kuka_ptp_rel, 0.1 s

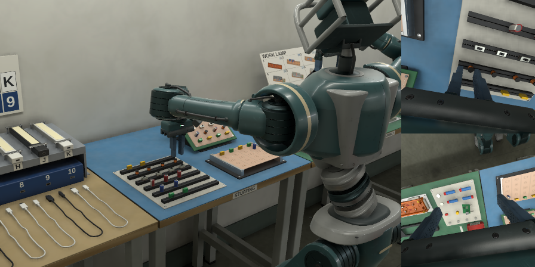R joints 124 76 -88 120 -64 115 -130, 311 -332 309, 0 0 -100, 0 100 0, 110. L joints 90 29 -103 76 -87 78 -132, 544 158 50, 0 0 -100, -1 100 0, 21. Torso joints 358. Base. Camera -688 1099 732, 71 -60 -37, -64 -77 3

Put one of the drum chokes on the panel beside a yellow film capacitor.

L: PTP_REL {A1 -0.15, A2 0.03, A3 -0.03, A4 -0.25, A5 -0.04, A6 -0.12, A7 -0.27}
